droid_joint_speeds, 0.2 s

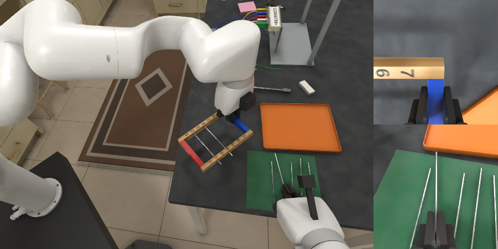R joints 119 -50 -109 136 13 -7 -77, 603 -184 849, 48 62 -62, 79 -61 0, 2. L joints 29 42 -7 70 5 68 107, 660 65 889, 0 0 -100, 100 -7 0, 13. Camera 357 -184 1442, 27 48 -84, 76 -64 -12

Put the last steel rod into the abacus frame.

[0.08, -0.12, 0.00, -0.91, -0.42, 1.78, -0.41, 1.00, 0.00, 0.00, 0.00, 0.00, 0.00, 0.00, 0.00, 1.00]
